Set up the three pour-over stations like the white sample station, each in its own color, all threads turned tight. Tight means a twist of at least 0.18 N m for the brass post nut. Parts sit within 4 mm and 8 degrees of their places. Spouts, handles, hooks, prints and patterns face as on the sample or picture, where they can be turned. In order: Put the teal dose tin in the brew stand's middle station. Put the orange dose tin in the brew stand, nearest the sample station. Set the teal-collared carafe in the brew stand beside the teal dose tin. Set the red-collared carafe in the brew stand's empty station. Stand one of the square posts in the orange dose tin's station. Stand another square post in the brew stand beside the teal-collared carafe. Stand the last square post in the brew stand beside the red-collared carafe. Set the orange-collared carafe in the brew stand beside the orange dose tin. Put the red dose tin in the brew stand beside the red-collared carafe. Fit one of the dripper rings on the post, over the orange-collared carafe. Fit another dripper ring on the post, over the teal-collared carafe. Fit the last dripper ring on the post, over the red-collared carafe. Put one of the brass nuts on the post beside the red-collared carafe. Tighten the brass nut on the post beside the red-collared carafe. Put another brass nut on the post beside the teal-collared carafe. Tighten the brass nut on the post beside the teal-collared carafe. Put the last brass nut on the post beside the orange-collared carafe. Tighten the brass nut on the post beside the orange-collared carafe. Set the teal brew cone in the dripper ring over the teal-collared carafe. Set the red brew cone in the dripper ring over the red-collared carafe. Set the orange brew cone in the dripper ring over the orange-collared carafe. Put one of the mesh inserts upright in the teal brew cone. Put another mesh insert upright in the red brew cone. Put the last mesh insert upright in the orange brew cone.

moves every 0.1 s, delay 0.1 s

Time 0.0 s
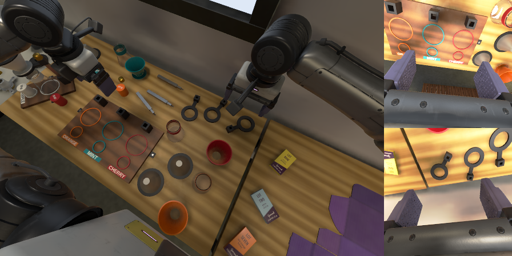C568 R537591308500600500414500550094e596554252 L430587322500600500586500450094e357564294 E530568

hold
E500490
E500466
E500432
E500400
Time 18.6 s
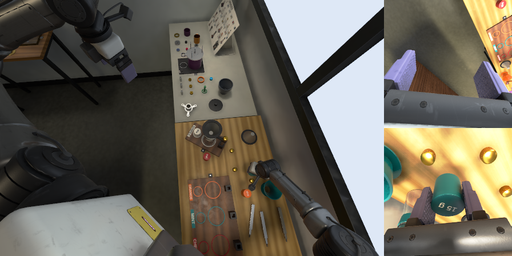C569 R584718267500600500410500544044e598618207 L445590331500600500577500436094e368566316 E540569

R466490473500505501500
R459498468500507501500e504503481
R457500466500507500500e501507483
R457501466500507500500e498511483
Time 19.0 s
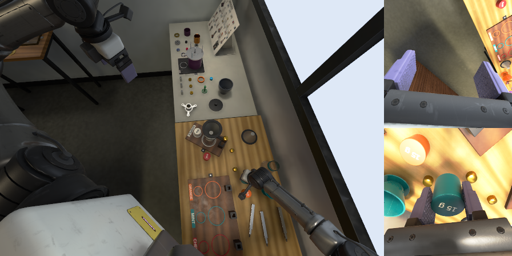C569 R568715254500600500414500552044e601618199 L445590331500600500577500436094e368566316 E540569

R458501466500507500500e496513482
R457501466500507500500e494515483
R457501466500507500500e492517484
R457501466499507501500e490518484
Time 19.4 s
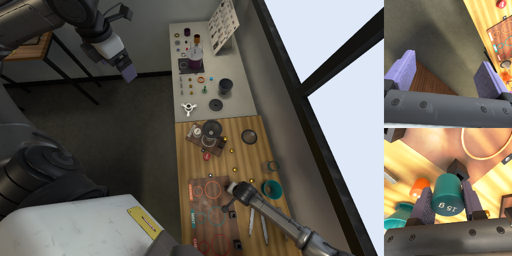C569 R552716241501600501420500559044e599623193 L445590331500600500577500436094e368566316 E540569

R458501466499507501500e487519484
R458501466500507500500e485520484
R457501466500507500500e483520485
R457501466500507500500e481521485
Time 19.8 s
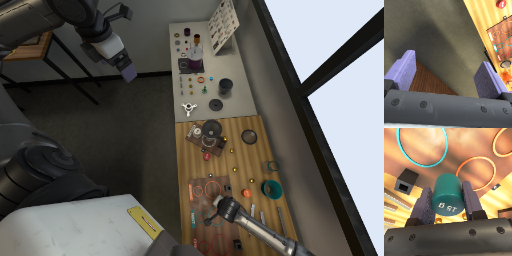C569 R531716224500600500427500569044e592633185 L445590331500600500577500436094e368566316 E540569

R458501467500507500500e479521485
R461504469500506500500e478521485
R466508473500506500500e478519487
R477517482500505500500e481516491
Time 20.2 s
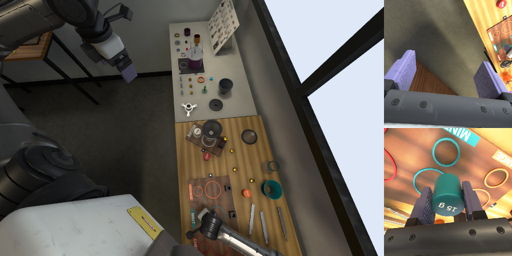C569 R516717213500600500433500575044e586640180 L445590331500600500577500436094e368566316 E540569

R489525491500503500500e485512495
R497523497500502501500e490507499
R499516499
R500508500
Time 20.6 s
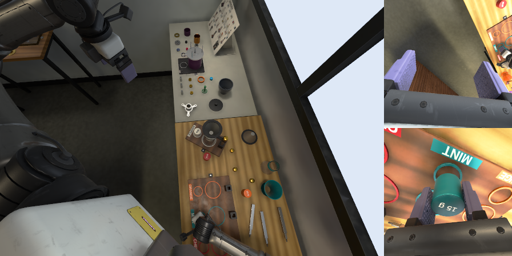C569 R511726209500600500437500578044e579645177 L445590331500600500577500436094e368566316 E540569

hold
hold
R501500500
hold
R501502500500501499500
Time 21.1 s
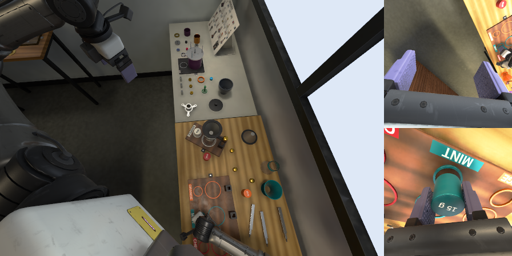C569 R512728209499600500437499578044e578646177 L445590331500600500577500436094e368566316 E540569

R501505501
R500507501
R500509501
R500509500
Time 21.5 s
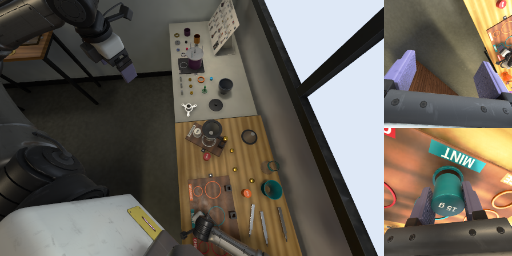C569 R512730209500600500438500578044e577646177 L445590331500600500577500436094e368566316 E540569

R499507500
R500504500
hold
hold
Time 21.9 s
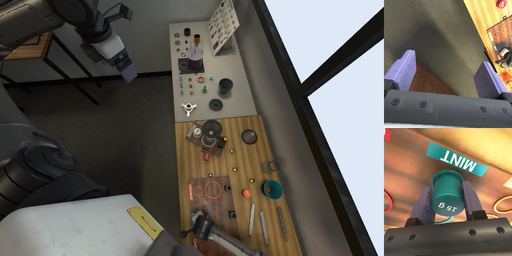C569 R512733209500600500438500578044e576647177 L445590331500600500577500436094e368566316 E540569

R500500500
R500500500500500500514
hold
hold
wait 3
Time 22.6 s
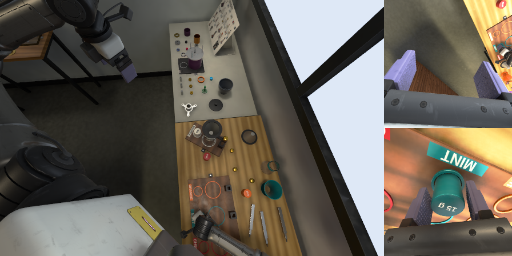C569 R512733209500600500438500578058e576647177 L445590331500600500577500436094e368566316 E540569

hold
hold
R500494500
R500487500
R505481502500501500500e511493500
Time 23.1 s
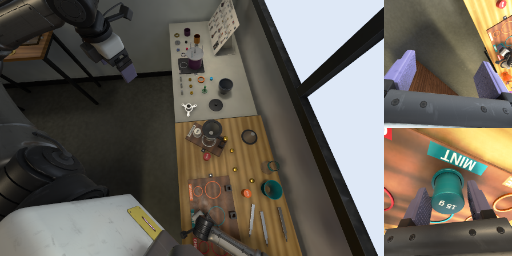C569 R512730209500600500438500578058e577647177 L445590331500600500577500436094e368566316 E540569

R512478506500503500514e516489500
R526484513500506500500e520486499
R538492518500509500500e521484498
R544496521500510500500e521482498
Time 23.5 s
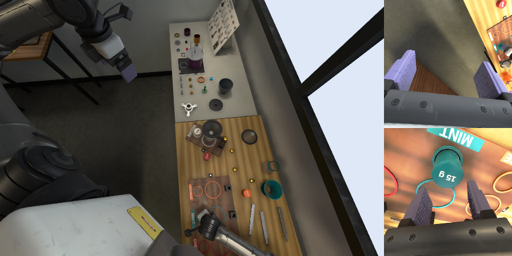C569 R520724213500600500443500582058e582643177 L445590331500600500577500436094e368566316 E540569

R545497522500511500500e520482499
R545498522500511500500e518483500
R546498521500511500500e516484500
R545498522500511500500e515485501
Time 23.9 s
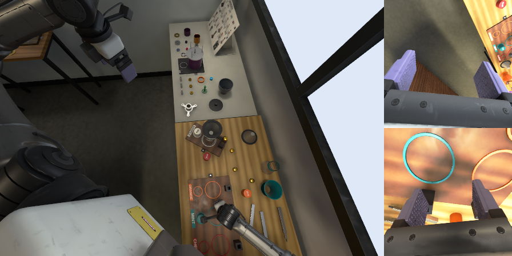C569 R542722223500600500459500591072e593633176 L445590331500600500577500436094e368566316 E540569

R545498522500510500500e513486502
R545498522500510500500e512487503
R545497521500511500500e510487505
R545498521500511500500
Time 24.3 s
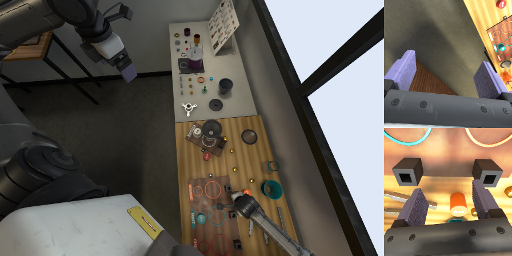C569 R561721233500600500474500597072e598628177 L445590331500600500577500436094e368566316 E540569

R543499521500510500500
R531506515500507500500
R517511508500504500500
R506510503
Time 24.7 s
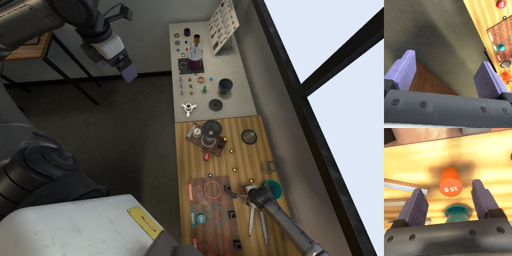C569 R575724239500600500485500599072e599626180 L445590331500600500577500436094e368566316 E540569

hold
R500500500
hold
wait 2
R502504500500500500488
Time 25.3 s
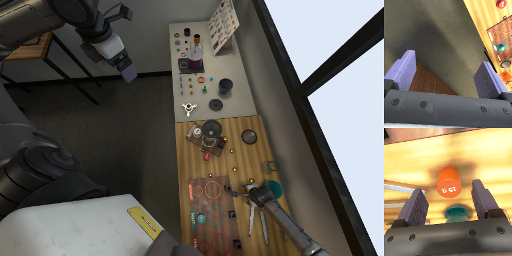C569 R575724240500600500485500599072e598627180 L445590331500600500577500436094e368566316 E540569

R505509501
R506514502
R506517501500500499500
R503518501e494507508
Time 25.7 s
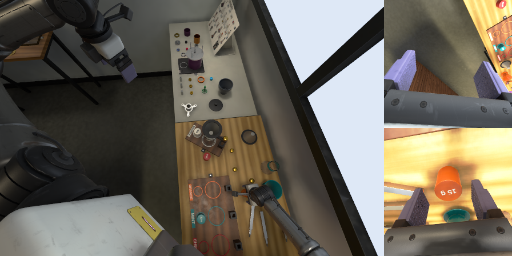C569 R577729240500600500485500599065e597628182 L445590331500600500577500436094e368566316 E540569

R501517500e494507508
R501513501
R500510500
hold
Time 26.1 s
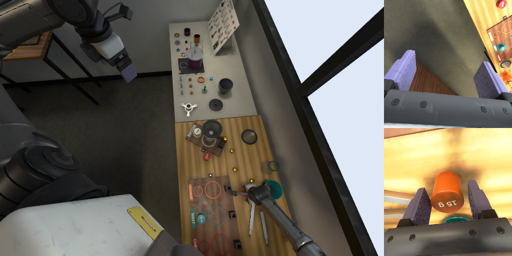C569 R578736240501600500485500599060e594632185 L445590331500600500577500436094e368566316 E540569

hold
R500500500
R500500500500500500460
R499500500500500500460
R500500500500500500460
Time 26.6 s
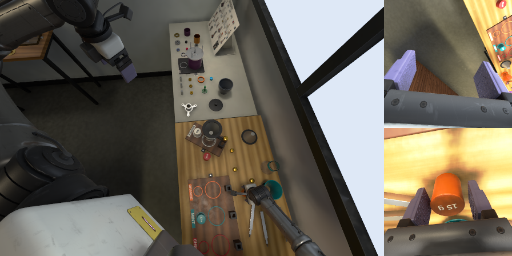C569 R578736240501600500485500599057e594632185 L445590331500600500577500436094e368566316 E540569

R500500500500500500460
R500500500500500500460
R500500500500500500490
R500500500500500500490
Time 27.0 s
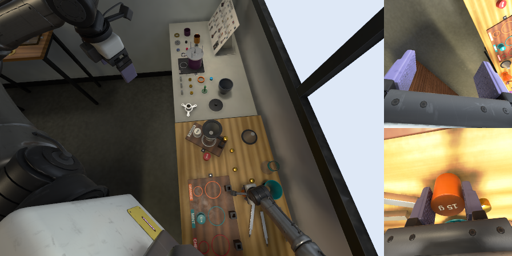C569 R578736240501600500485500599043e593632185 L445590331500600500577500436094e368566316 E540569

R500500500500500500490
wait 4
R500494500
R500486500
R501474500
R500464500
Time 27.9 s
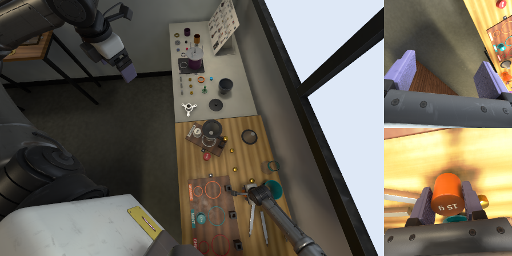C569 R578730240501600500485500599043e596629183 L445590331500600500577500436094e368566316 E540569

R493461500500501500500e515482491
R484466500e511486495
R470478501500502501500
R459489502500503501500
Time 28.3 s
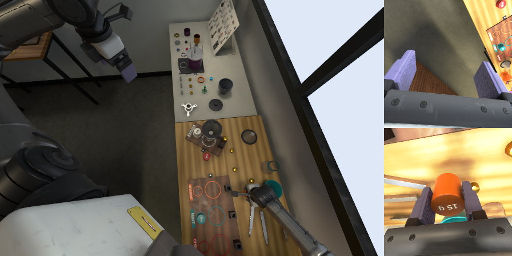C569 R571716240500600500487500599043e601624180 L445590331500600500577500436094e368566316 E540569

R450497502500503500500
R448500502500503500500
R447501502500504500500e481520514
R447501502500504500500e479520516
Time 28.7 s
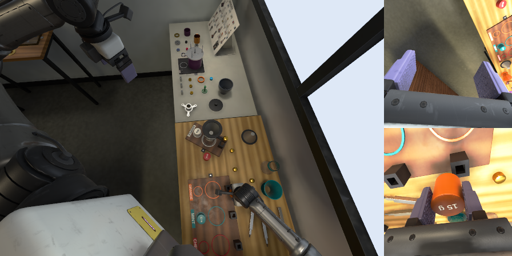C569 R549715241500600500492500600043e594632184 L445590331500600500577500436094e368566316 E540569

R447501502500503500500e476521515
R447501502500503501500e473522514
R447501502500503501500e471522514
R448501502500504500500e469521515
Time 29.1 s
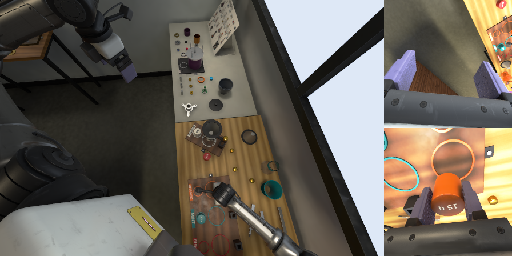C569 R529716242500600500497500600043e586639188 L445590331500600500577500436094e368566316 E540569

R452504502500504500500e469519513
R460509502500503500500e470517511
R474518500e476513506
R487525500500501500500e483509502
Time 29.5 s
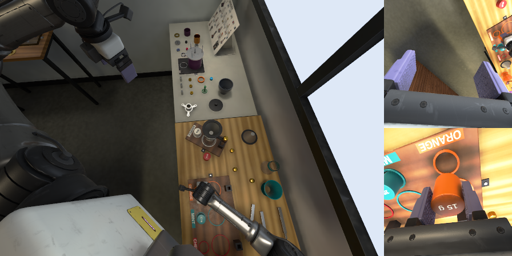C569 R509720243500600500502500600043e570649195 L445590331500600500577500436094e368566316 E540569

R497522500
R500515500500501501500
R501508500
hold
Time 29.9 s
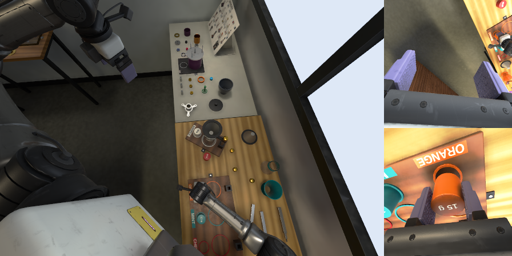C569 R508728243500600500503500600043e567650194 L445590331500600500577500436094e368566316 E540569

hold
hold
R500501500
R500503500500500499500
R500505500
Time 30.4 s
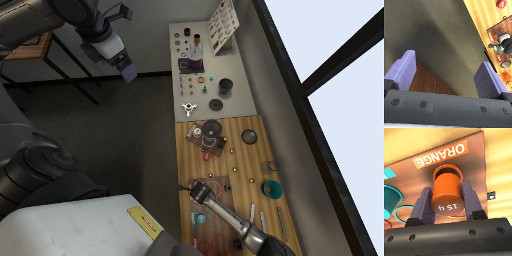C569 R508728243500600500503500600043e566651194 L445590331500600500577500436094e368566316 E540569

R500506500
R500507500
R500508500
R500507500
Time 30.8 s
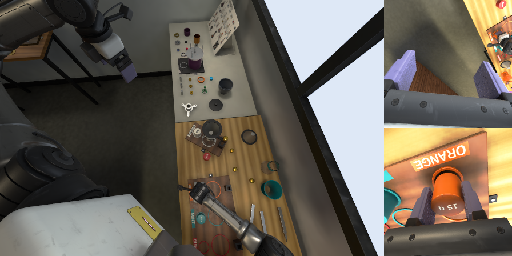C569 R508731243500600500503500600043e565651194 L445590331500600500577500436094e368566316 E540569

R500505500
R500503500
R500501500
hold
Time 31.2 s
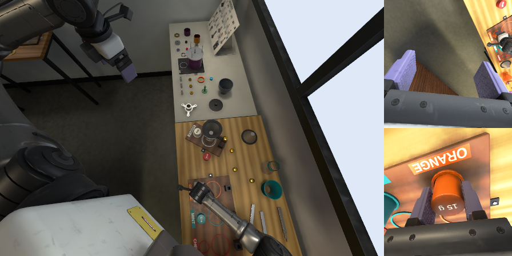C569 R508733243500600500503500600043e564652194 L445590331500600500577500436094e368566316 E540569

hold
R501500500500500500515
hold
hold
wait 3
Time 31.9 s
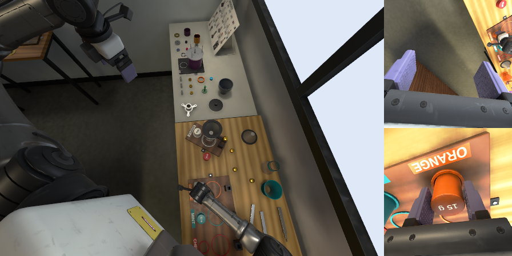C569 R509733243500600500503500600053e564652194 L445590331500600500577500436094e368566316 E540569

hold
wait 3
R499493500
R501485500e508496502
R508479503500499500500e515492502
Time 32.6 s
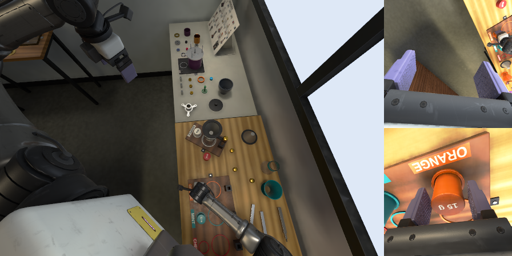C569 R508732243500600500503500600058e564651194 L445590331500600500577500436094e368566316 E540569

R518477506500498499527e519489502
R532482510501496498500e524486502
R544489513501494497500e528483503
R551493515501493496500e528481503
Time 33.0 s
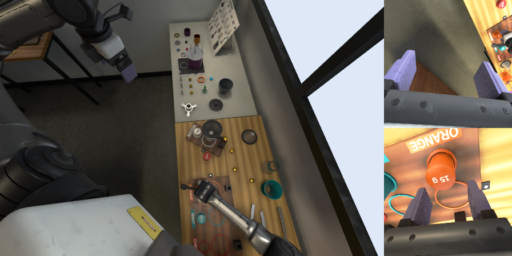C569 R516723245502600501500499600058e573647195 L445590331500600500577500436094e368566316 E540569

R552493516501493496500e526480503
R552493516500492497500e524479503
R552493516500493497500e523480503
R552494516501493496500e521481502
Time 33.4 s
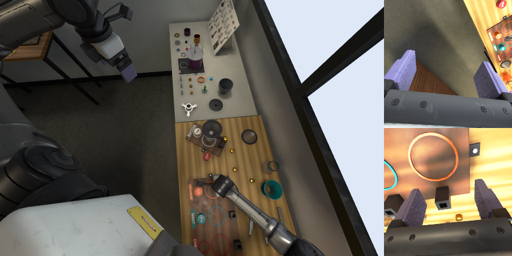C569 R538720252507600502489499599082e584638196 L445590331500600500577500436094e368566316 E540569

R551494516501493496500e519481502
R551493516501493497500e517481502
R552493517501493497500e516481503
R552493516501493496500
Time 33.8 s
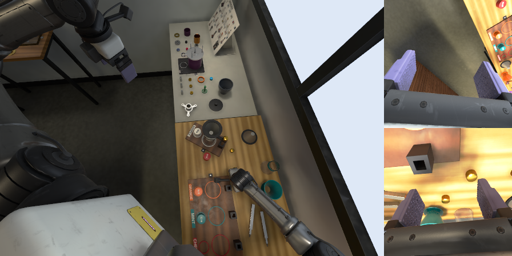C569 R563717260512599505477498597085e594628197 L445590331500600500577500436094e368566316 E540569

R551493516501493496500
R551493516501493496500
R552493516501493496500e509485507
R551493516501493496500e508485508
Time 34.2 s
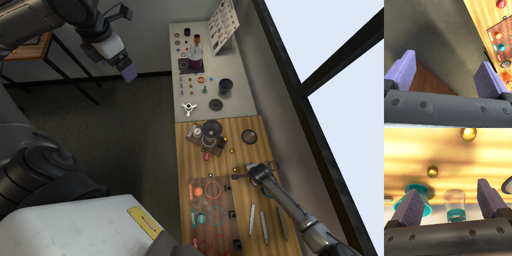C569 R583714266517598507468499595085e598623198 L445590331500600500577500436094e368566316 E540569

R551493516501493497500e506487509
R551493516501493497500
R549494516501493496500
R536502512501495497500
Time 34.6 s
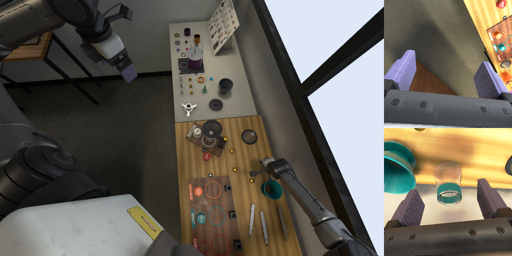C569 R608711274521597511457499590085e600617204 L445590331500600500577500436094e368566316 E540569

R521509506500497498500
R508509502
hold
hold
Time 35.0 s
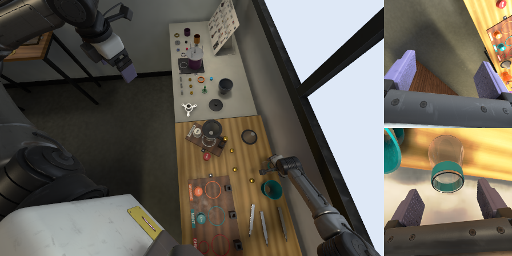C569 R616713276523597512453500588085e598619207 L445590331500600500577500436094e368566316 E540569

hold
hold
hold
R503504501500500500494
R505509502
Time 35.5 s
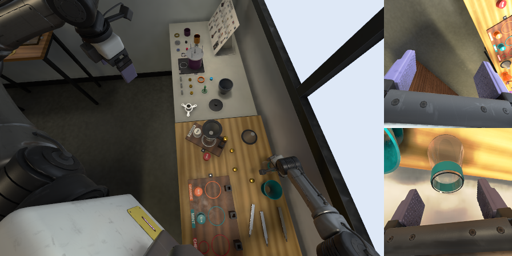C569 R616713276523597512453500588085e598619206 L445590331500600500577500436094e368566316 E540569

R505514503
R504517503
R503519502500500500494
R501518501
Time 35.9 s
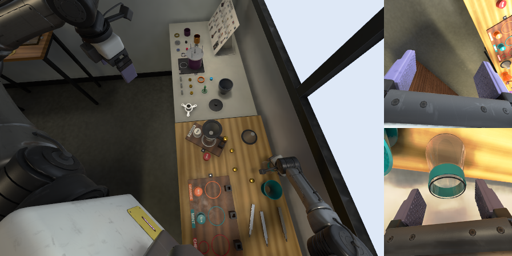C569 R618720277523597512453500588075e592624211 L445590331500600500577500436094e368566316 E540569

R500514500
R500509500
R501504500
hold
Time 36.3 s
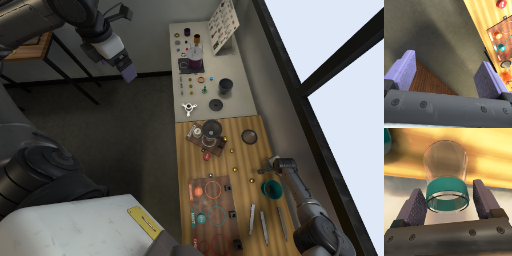C569 R619725278523597512453500588074e588626214 L445590331500600500577500436094e368566316 E540569

hold
R500500499500500500494
hold
R500500500
hold
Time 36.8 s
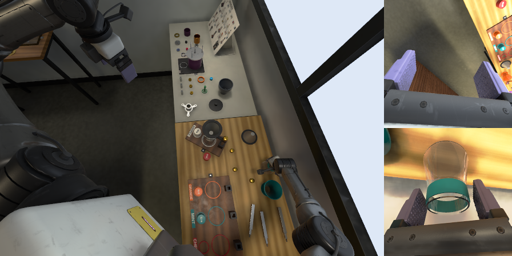C569 R619725277523597512453500588074e588627214 L445590331500600500577500436094e368566316 E540569

hold
R500500500500500500494
hold
R500500500500500500494
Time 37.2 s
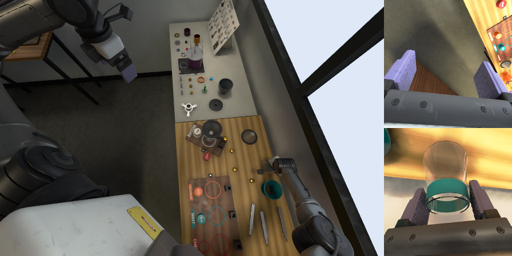C569 R619725277523597512453500588062e588627214 L445590331500600500577500436094e368566316 E540569

hold
R500500500500500500494
hold
hold
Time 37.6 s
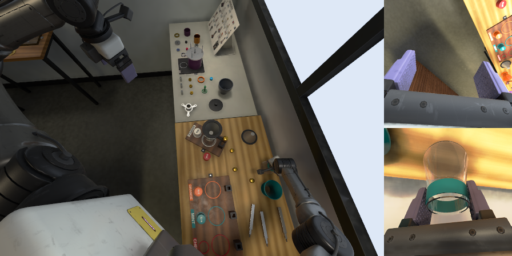C569 R619725278523597512453500588056e588627214 L445590331500600500577500436094e368566316 E540569

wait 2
R500494500
R500485500e515488492
R501471500e525479486
R500461499e529474481
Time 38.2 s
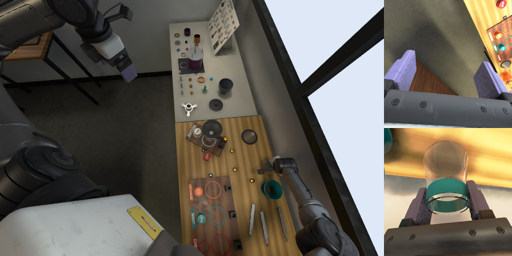C569 R619721277523597512453500588055e594622211 L445590331500600500577500436094e368566316 E540569

R493460494500501500500e527476477
R484465488500502500500e523479475
R473477479500504500500e518486473
R465487472500506500500e512494473
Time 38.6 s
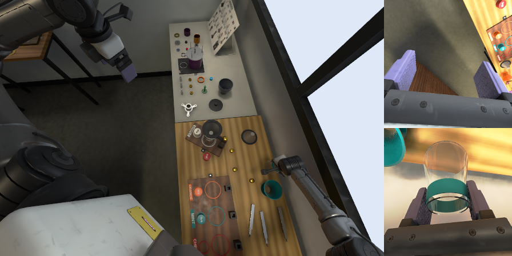C569 R615706275524596512454500589055e602614203 L445590331500600500577500436094e368566316 E540569

R459494467500507501500e507500473
R457497466500507501500e504503475
R457498466500507500500e501506477
R456498466499507500500e499507479
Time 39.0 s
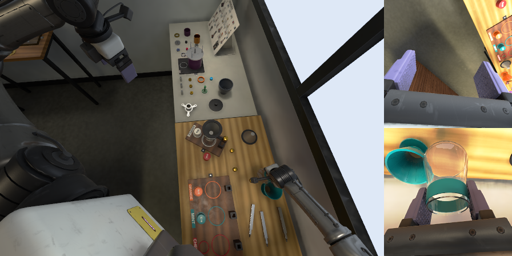C569 R599702262524596510463500593055e606613191 L445590331500600500577500436094e368566316 E540569

R456497466499507501500e498508481
R457497466500507501500e497509482
R457497466500507500500e495511484
R457497466500507500500e493512485
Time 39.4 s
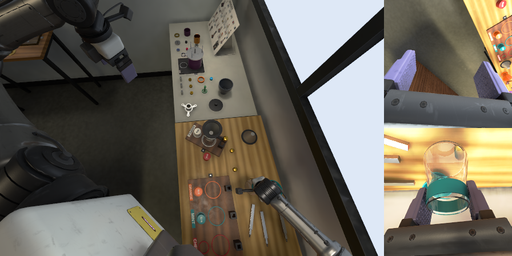C569 R578701245525597507474500597055e605618181 L445590331500600500577500436094e368566316 E540569

R457497466500507500500e492514486
R458497466500507500500e490515488
R457498466499507500500e488517489
R456498466499507500500e486518490
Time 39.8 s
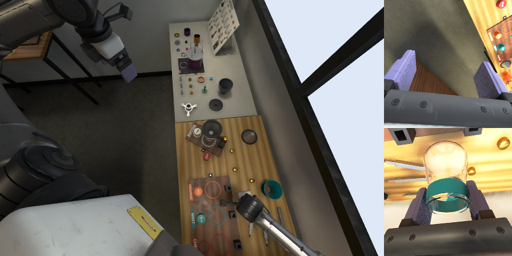C569 R561699232526597505483499599055e602622176 L445590331500600500577500436094e368566316 E540569

R456497466500507500500e484520490
R459499467500506500500e483520490
R465507472500506501500e482520491
R472518479500506501500e482519493
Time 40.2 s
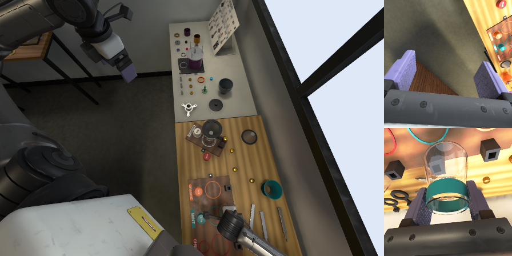C569 R543699217526596502494500600055e595631172 L445590331500600500577500436094e368566316 E540569

R484531488500505500500e483517497
R493539495500504500500e485513500
R499533499500503500500
R500521500500502500500
